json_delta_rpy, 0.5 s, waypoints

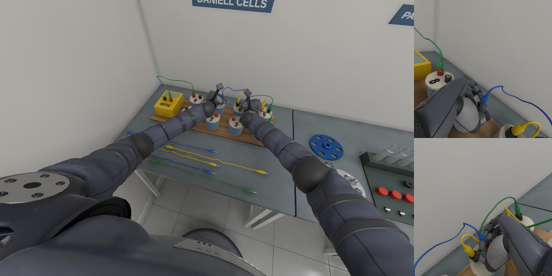R 785 66 104, 62 60 -50, 70 -72 0, 1, tips 19 36 106, 18 58 109, 7 45 63, -10 43 56, -22 41 51. L 777 182 101, 68 -50 -54, -60 -80 0, 1, tips 19 -36 106, 19 -59 109, 7 -45 62, -10 -43 56, -22 -42 51. Base. Camera 119 26 644, 56 21 -80, 35 -94 0

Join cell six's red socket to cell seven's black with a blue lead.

{"right": {"position": {"x": -0.6, "y": -1.7, "z": 4.6}, "rotation": {"roll": 0.0, "pitch": 0.1, "yaw": 0.0}, "thumb": {"thumb_x": -1.4, "thumb_y": 1.8, "thumb_z": -1.4}, "index": {"index_x": 0.4, "index_y": -3.1, "index_z": -3.9}, "middle": {"middle_x": 0.0, "middle_y": -2.0, "middle_z": 6.3}, "ring": {"ring_x": 0.4, "ring_y": -2.3, "ring_z": 2.3}, "little": {"little_x": 0.7, "little_y": -1.2, "little_z": 3.3}}, "left": {"position": {"x": -0.7, "y": 0.9, "z": 4.1}, "rotation": {"roll": 0.1, "pitch": 0.0, "yaw": 0.0}, "grip": 0.00, "thumb": {"thumb_x": 0.8, "thumb_y": 0.4, "thumb_z": 0.1}, "index": {"index_x": -0.3, "index_y": -0.8, "index_z": -0.1}, "middle": {"middle_x": 0.0, "middle_y": -0.1, "middle_z": 0.1}, "ring": {"ring_x": 0.5, "ring_y": 0.2, "ring_z": 0.9}, "little": {"little_x": 0.6, "little_y": 0.8, "little_z": 0.6}}, "base": {"forward": 0.0, "left": 0.0, "turn_left": 0.1}}
